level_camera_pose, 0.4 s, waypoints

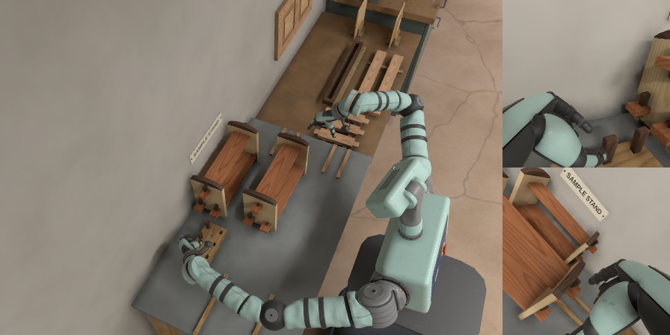R 226 1271 1123, 0 100 0, -91 0 42, 60, tips 12 -10 103, 13 89 104, 5 36 62. L -240 1466 791, 33 64 69, 90 0 -43, 14, tips 13 -21 105, 13 -58 105, 6 -36 62. Base. Camera 2363, -2 80 60, 100 3 0
R556818531500600500409500542060t500500500i500500500m500500500 L440866448533564569590500457014t500500500i500500500m500500500 B500500500

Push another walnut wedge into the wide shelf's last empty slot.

R557818531500600500409500543060t500501500 L442871452533564569590500457011t500496500i500502500m500500499
